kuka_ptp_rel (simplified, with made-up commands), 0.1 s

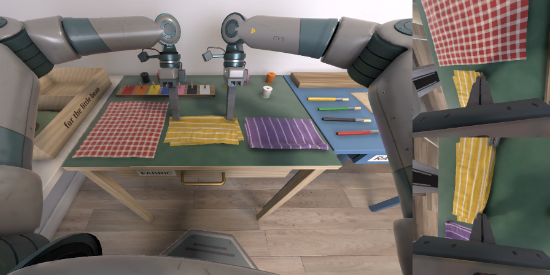R joints 103 14 -97 83 -60 98 -29, 559 -23 823, -34 -4 -94, 93 12 -34, 2. L joints 104 36 -99 98 120 -95 -21, 534 171 821, -33 -5 -94, 93 12 -34, 2. Torso joints 471. Base. Camera 132 10 1192, 64 8 -76, 12 -99 0

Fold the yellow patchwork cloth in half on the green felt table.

R: PTP_REL {A1 0.09, A2 0.01, A3 0.05, A4 0.02, A5 0.06, A6 0.06, A7 0.04}
R: GRIP(25.9)
L: PTP_REL {A1 0.09, A2 0.03, A3 0.06, A4 0.04, A5 0.07, A6 -0.08, A7 0.04}
L: GRIP(27.1)
